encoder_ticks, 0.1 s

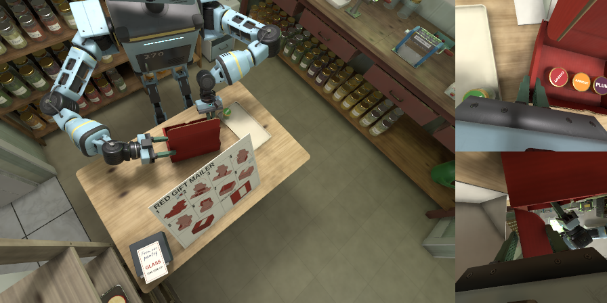R joints 92 44 -67 83 -39 54 -78, 585 -111 133, 7 96 -26, -100 5 -8, 57. L joints 130 31 -109 121 -117 73 -87, 503 100 62, 50 -2 -87, -5 -100 -1, 9. Torso joints 414. Base. Camera 988 -118 950, -34 24 -91, 38 92 10
3100,2551,1286,2994,1603,2662,1161,57,3522,2397,804,3420,717,2884,1063,9,414,0,0,2048

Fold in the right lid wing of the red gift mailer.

3095,2568,1297,2985,1612,2687,1149,51,3522,2397,804,3421,717,2883,1060,0,414,0,0,2048
